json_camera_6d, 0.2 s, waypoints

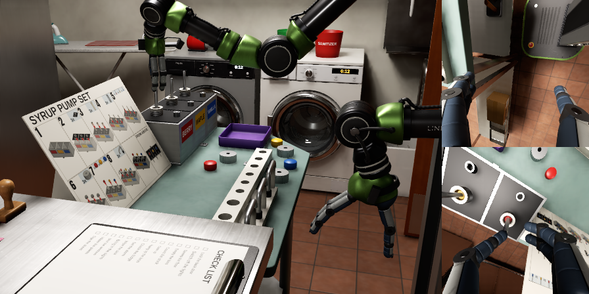R -190 -186 1398, 0 94 35, 32 34 -89, 28, tips 0 -22 144, 12 23 146, -12 23 147. L 259 179 939, -24 89 39, 93 32 -16, 126, tips 0 75 145, 12 -74 147, -12 -74 147. Base. Camera 1340, -1 -94 -34
{"right": {"position": [-0.190, -0.186, 1.398], "rotation": [0.949, -0.110, 0.296, 0.316, 0.336, -0.887], "gripper": 0.028, "thumb": [0.000, -0.022, 0.144], "index": [0.012, 0.023, 0.146], "middle": [-0.012, 0.023, 0.147]}, "left": {"position": [0.259, 0.179, 0.939], "rotation": [0.264, -0.329, 0.906, 0.935, 0.318, -0.157], "gripper": 0.126, "thumb": [0.000, 0.075, 0.145], "index": [0.012, -0.074, 0.147], "middle": [-0.012, -0.074, 0.147]}, "base": [0.000, 0.000, 0.000]}

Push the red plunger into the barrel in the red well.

{"right": {"position": [-0.189, -0.188, 1.397], "rotation": [0.949, -0.118, 0.293, 0.316, 0.327, -0.891], "gripper": 0.033, "thumb": [0.000, -0.027, 0.147], "index": [0.012, 0.023, 0.147], "middle": [-0.012, 0.023, 0.147]}, "left": {"position": [0.258, 0.179, 0.939], "rotation": [0.264, -0.329, 0.907, 0.935, 0.317, -0.158], "gripper": 0.126, "thumb": [0.000, 0.075, 0.145], "index": [0.012, -0.074, 0.147], "middle": [-0.012, -0.074, 0.147]}, "base": [0.000, 0.001, 0.000]}
